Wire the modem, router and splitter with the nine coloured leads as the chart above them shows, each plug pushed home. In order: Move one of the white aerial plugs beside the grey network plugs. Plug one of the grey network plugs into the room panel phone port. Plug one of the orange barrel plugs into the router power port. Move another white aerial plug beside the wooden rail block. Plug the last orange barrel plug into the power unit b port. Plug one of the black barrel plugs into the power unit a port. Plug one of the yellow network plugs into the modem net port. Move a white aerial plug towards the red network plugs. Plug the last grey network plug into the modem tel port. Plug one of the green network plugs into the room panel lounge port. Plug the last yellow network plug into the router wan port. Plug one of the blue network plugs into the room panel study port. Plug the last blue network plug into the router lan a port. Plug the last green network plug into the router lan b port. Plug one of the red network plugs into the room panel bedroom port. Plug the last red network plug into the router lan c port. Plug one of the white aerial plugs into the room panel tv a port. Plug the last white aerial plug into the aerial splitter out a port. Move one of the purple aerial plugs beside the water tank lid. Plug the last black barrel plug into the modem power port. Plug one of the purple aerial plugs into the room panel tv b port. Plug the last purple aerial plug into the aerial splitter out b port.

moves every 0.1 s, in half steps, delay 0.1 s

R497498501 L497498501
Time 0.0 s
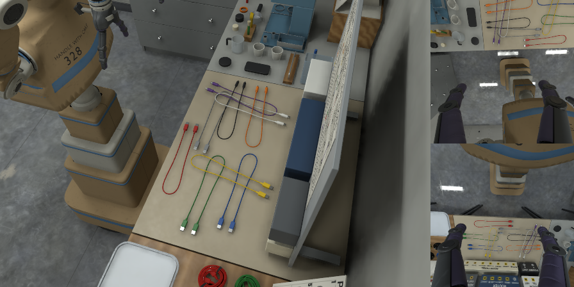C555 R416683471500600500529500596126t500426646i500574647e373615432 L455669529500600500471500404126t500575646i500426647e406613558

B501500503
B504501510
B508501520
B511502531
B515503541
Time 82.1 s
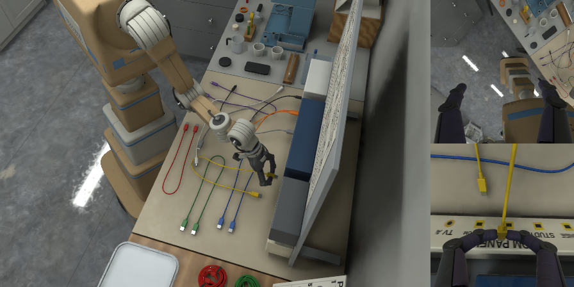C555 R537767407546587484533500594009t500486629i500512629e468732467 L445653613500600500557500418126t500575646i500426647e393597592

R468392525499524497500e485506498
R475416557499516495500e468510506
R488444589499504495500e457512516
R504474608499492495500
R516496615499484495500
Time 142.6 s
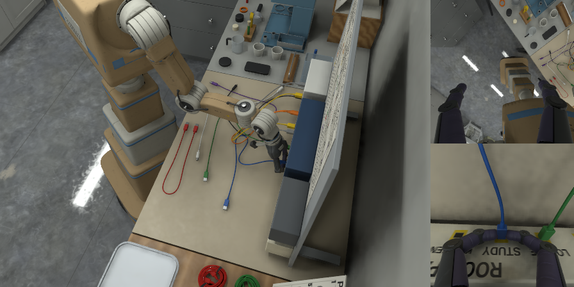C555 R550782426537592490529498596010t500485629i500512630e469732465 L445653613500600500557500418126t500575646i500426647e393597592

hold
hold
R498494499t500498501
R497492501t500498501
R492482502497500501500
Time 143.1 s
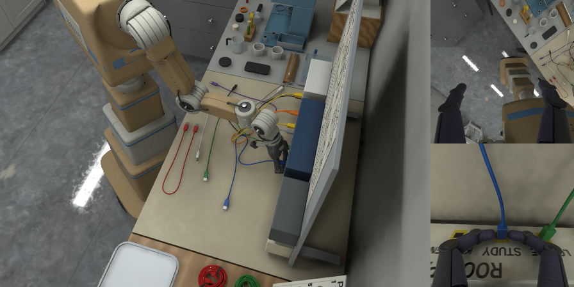C555 R551782426537593490529498596019t500481629i500517630e470732464 L445653613500600500557500418126t500575646i500426647e393597592

R482470506t500496500i500503500
R470452507497502501500t500498500i500504500
R458436512500506500500i500503501
R444418515500510500500t500500501i500502501
R431402517500514500500
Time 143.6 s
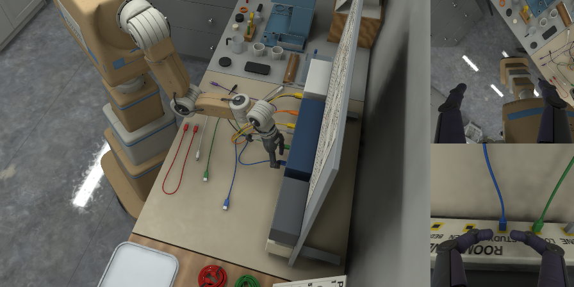C555 R545772428536592488531500595026t500478629i500520630e464734462 L445652613500600500557500418126t500575646i500426647e393597592

R423400511499518497500e446498432
R417404498498522492500e440492429
R413420477494530487500e429488436
R417442456492536486500e423486446
R429478431491542488500
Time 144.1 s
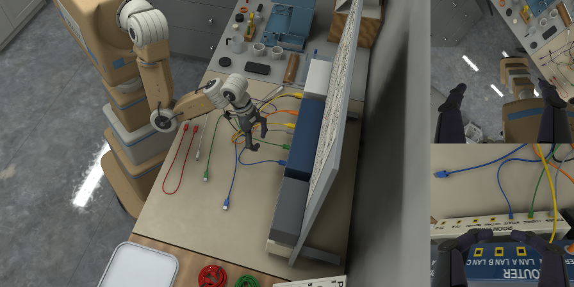C555 R525748427539589478549501587027t500478630i500521631e446733445 L445652613500600500557500418126t500575646i500426647e393597592

R446512411494546491500
R459538405498550496500
R467552412502552501500
R466560425505556503500
R461562441507560504500
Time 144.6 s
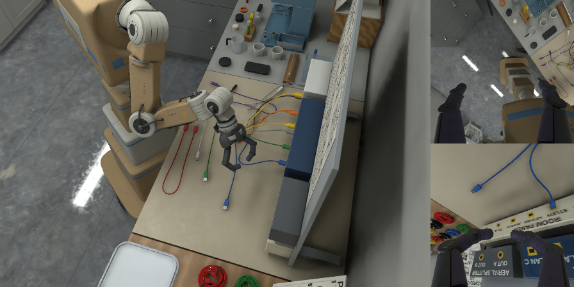C555 R512753406531586459580500559027t500478630i500521631e434730438 L445653613500600500557500418126t500575646i500426647e393597592

R460560454510564503500
R460560466512564503500
R463562473512566503500
R465564476513564501500
R474562484510550499500
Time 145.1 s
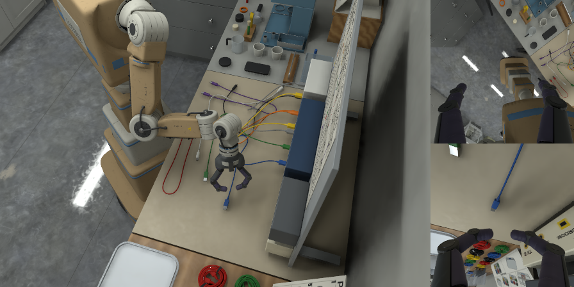C555 R501770393502591458600500504027t500478630i500521631e436728433 L445653613500600500557500418126t500575646i500426647e393597593

R484556492505536499500
R492534498500522500500
R497512501
R497502501
hold
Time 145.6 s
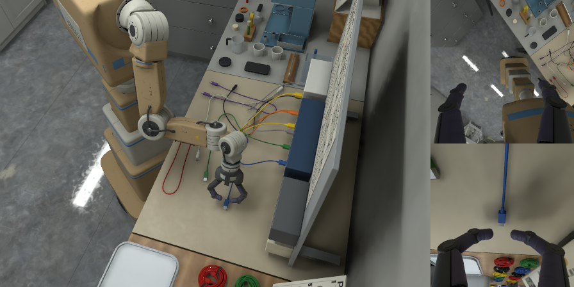C555 R498783391490592463597500475027t500478630i500521631e441729436 L445653613500600500557500418126t500575646i500426647e393597593

hold
hold
R497514505501504498500
R496530507503506499500
R494532506
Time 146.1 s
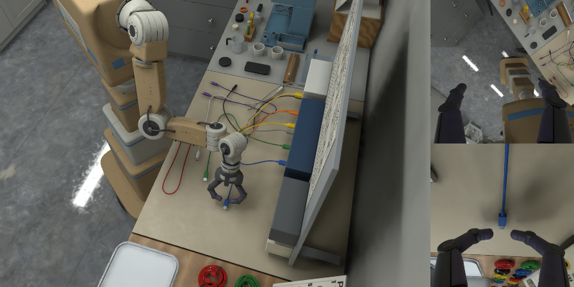C555 R497786392490593464596500473027t500478630i500521631e441730437 L445653613500600500557500418126t500575646i500426647e393597593

R496528502t500506500i500495500
R497522501
R497518501i500495500
Rt500503500i500495500
R496506502i500496501
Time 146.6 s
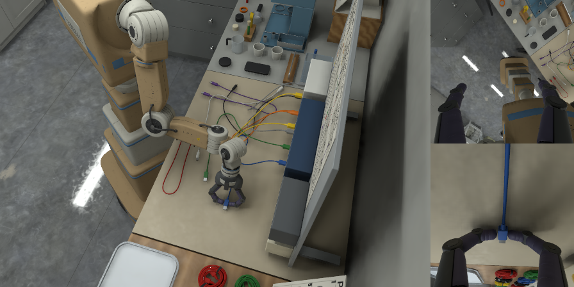C555 R497792392490593464596500472016t500484629i500516630e443731440 L445653613500600500557500418126t500575646i500426647e393597593

Rt500502501i500496501
Rt500500499i500496499
Rt500507496i500487493
Rt500513492i500478485
Rt500514491i500477484
R495498501t500516491i500476484
R495480501500496500500
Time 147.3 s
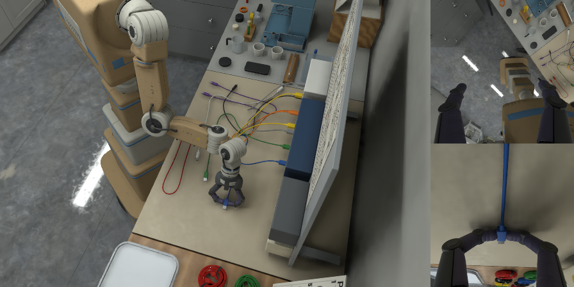C555 R497792392490593464596500472010t500485628i500512628e443731441 L445653613500600500557500418126t500575646i500426647e393597593

R497456501500488500500
R510428499500470500500t500514491i500477484
R523414497500454500500t500511494i500481488
R537418501500442500500t500513492i500478485
R546426505500436500500t500515491i500476483
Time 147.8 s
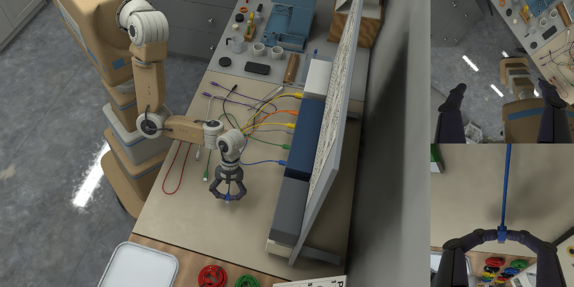C555 R500779392498593463600500493010t500486629i500512630e440730438 L445652613500600500557500418126t500575646i500426647e393597593

R553432516497438498500t500516490i500475482
R557430530494442499500e528504508
R559426541492446498500e529500502
R559426550493450496500t500515490e536502506
R560432560496450495500e543502514
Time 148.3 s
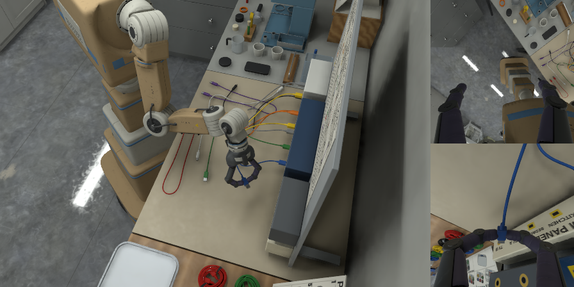C555 R515760398519592464589500546009t500486629i500512630e446732441 L445653613500600500557500418126t500575646i500426647e393597593

R559442569498452496500e547502519
R556454581500452500500
R553470591503452502500
R551488597504454505500
R550502594506456506500
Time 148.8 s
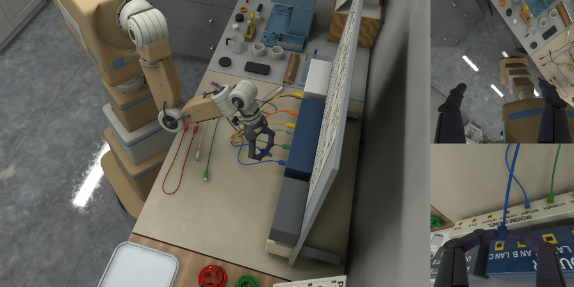C555 R532747418534591475559500581009t500486629i500512630e458732447 L445653613500600500557500418126t500575646i500426647e393597593

R549512562504462505500t500514492i500477484
R546518533502468504500t500513492i500478485
R530514509502480501500t500510494i500482488
R512504500503490499500t500512493i500479486
R501498498i500480487
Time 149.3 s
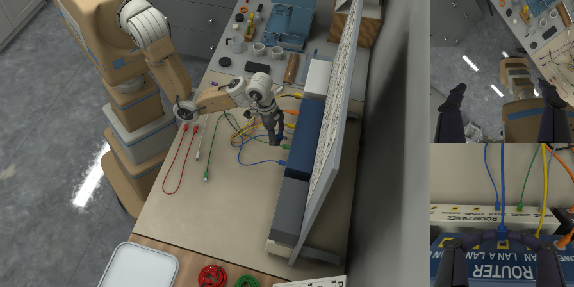C555 R544751433535593488531500595009t500486629i500512630e468731456 L445653613500600500557500418126t500575646i500426647e393597593

Rt500508496i500485491
Rt500506497i500488493
hold
hold
R502500501
R506502501
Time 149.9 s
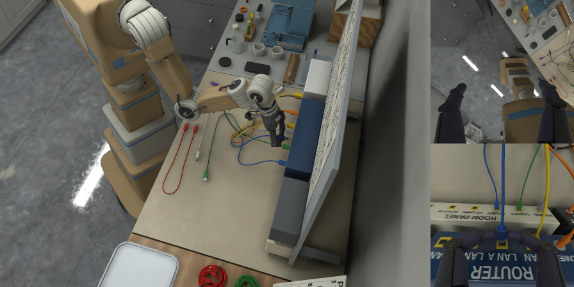C555 R545751432536593490530499595010t500486629i500512630e468731457 L445652613500600500557500418126t500575646i500426647e393597593

R510500499502498501500
R511496497
R509496496
R509496496
R508496498
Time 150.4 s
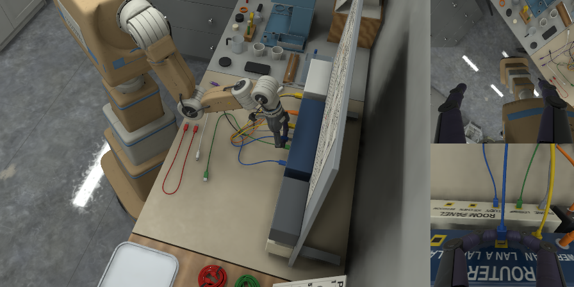C555 R548752432535593491529499596010t500486629i500512630e471730457 L445652613500600500557500418126t500575646i500426647e393597593

R507494497t500507496i500487492
R507496497t500509495i500484490
R508496495t500511494i500482488
R505496496t500512493i500480486
R507496497t500514492i500477484
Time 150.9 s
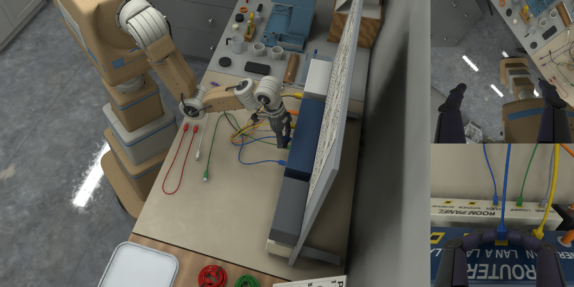C555 R549752432535593491529499596010t500486629i500512630e473730457 L445653613500600500557500418126t500575646i500426647e393597592

R509496496t500516490i500475481
R512496496
R515496495
R516496493
R513496494
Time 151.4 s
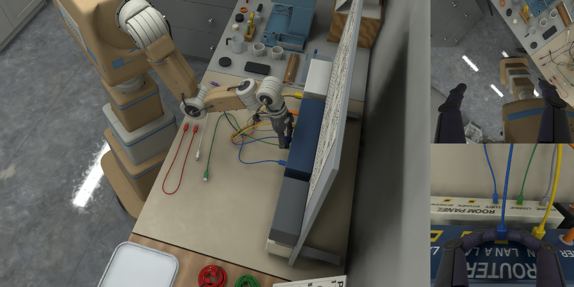C555 R551752431535593491529499596010t500486629i500512630e474729456 L444653613500600500557500418126t500575646i500426647e393597593

R516496493499500497500
R516496493
hold
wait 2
R507496497
R501498498t500512493i500480488
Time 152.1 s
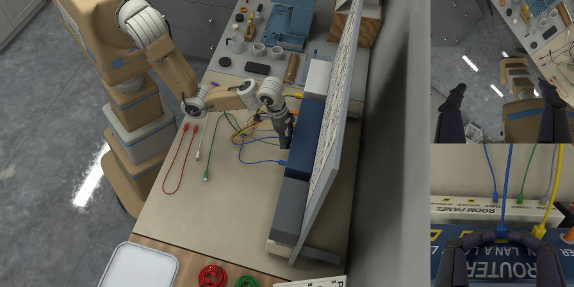C555 R552752431535593491529498596010t500486629i500512629e475729456 L444653613500600500557500418126t500575646i500426647e393597592

R498498499500502500500t500504498i500493497
Rt500499500i500501500
Rt500497500i500503500
Rt500495500i500505500
hold
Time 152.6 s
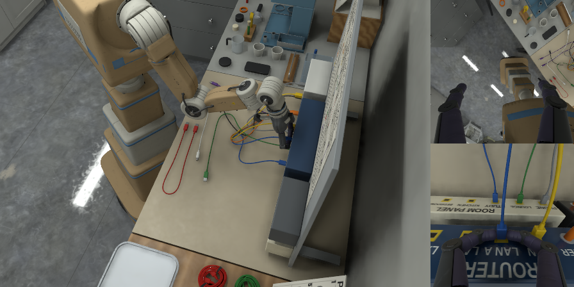C555 R552752431536593490530498595013t500484629i500513630e474729456 L445653613500600500557500418126t500575646i500426647e393597592

Rt500497500
Rt500498500
R495494501
R489484503497500498500t500501500i500501500
R482470506495500497500t500499501i500504501
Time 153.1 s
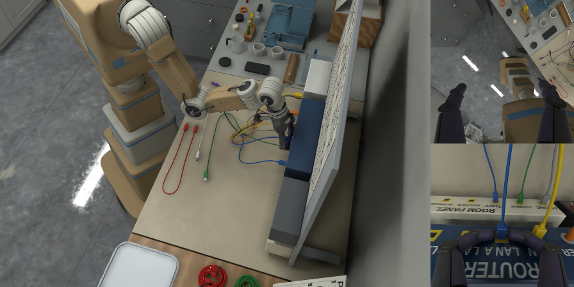C555 R552752431536593490530498595021t500479629i500517630e474729456 L445652613500600500557500418126t500575646i500426647e393597593

R469458509497508498500
R455456508499520497500t500498501
R433474502496534491500
R414498495492544486500i500501500
R405518487488548481500
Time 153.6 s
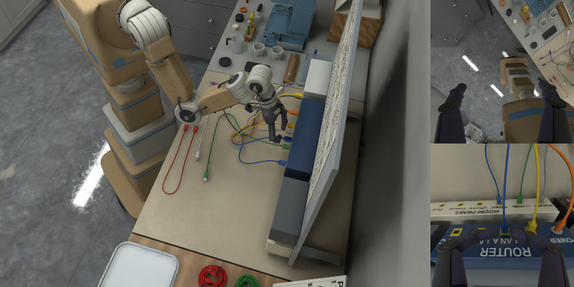C555 R542744432538591482543500590026t500478630i500521630e466731450 L445653613500600500557500418126t500575646i500426647e393597593

R403530483487548483500
R403536483491546488500
R404534481497546493500
R400530479506544501500
R399526478515542509500
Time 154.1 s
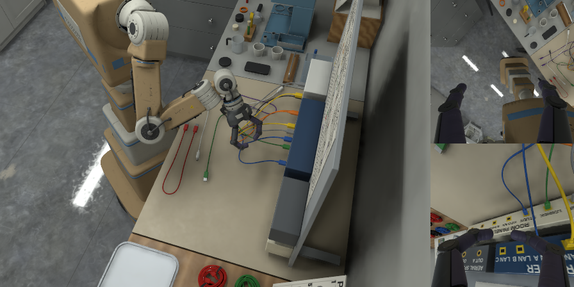C555 R517751427535583457577500564027t500478630i500521631e437724427 L444652613500600500557500418126t500575646i500426647e393597592

R403526478522542514500e443512540
R403530478527542514500e448514550
R412544484523544509500
R420562489515546507500
R433578494502548504500
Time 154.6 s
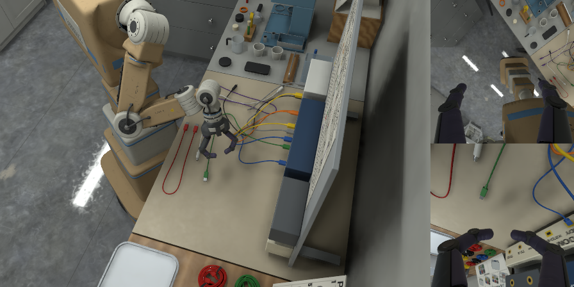C555 R492761422512593465596499529027t500478630i500521631e420725436 L445653613500600500557500418126t500575646i500426647e393597592

R446584500496546500500
R462576500496540500500
R478558501498532499500
R492534502500520500500
R497514501500510500500
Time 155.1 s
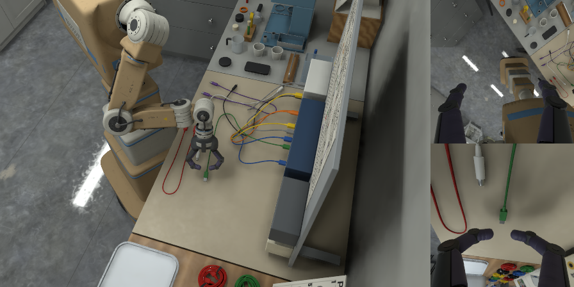C555 R479781421497593462600500491027t500478630i500521631e414722435 L445653613500600500557500418126t500575646i500426647e393597592

R499502502
R497498501
hold
hold
R498514499501500498500
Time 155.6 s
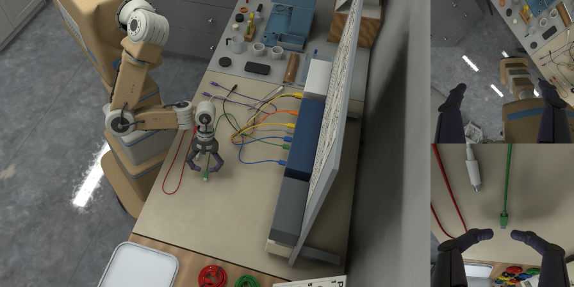C555 R479783421495593462599500487027t500478630i500521631e415723435 L445653613500600500557500418126t500575646i500426647e393597592

R499530497
R499532497
R498528499t500506500i500495500
R497522501
R497518501i500495500
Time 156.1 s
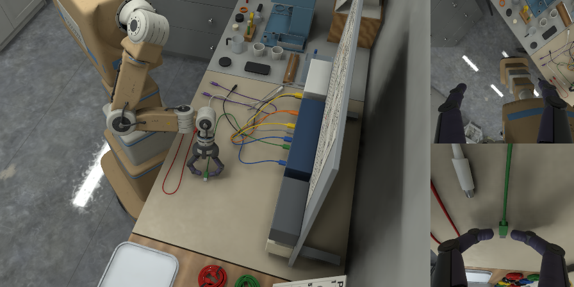C555 R479790420495593463599500487025t500479630i500520630e416724437 L445653613500600500557500418126t500575646i500426647e393597592

Rt500503500i500495500
Ri500496501
Ri500496501
Rt500500499i500496499
Rt500507496i500487493
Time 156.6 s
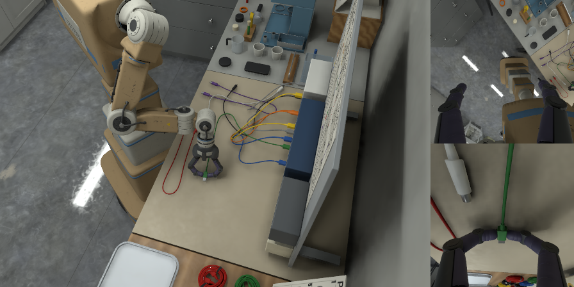C555 R479792420495593463599500487012t500485629i500514630e416724437 L445653613500600500557500418126t500575646i500426647e393597592

Rt500513492i500479486
Rt500515492i500478485
R496498500t500516491i500476484
R496480500500498500500
R498454499500494500500
R502420497500488500500t500513493i500479487
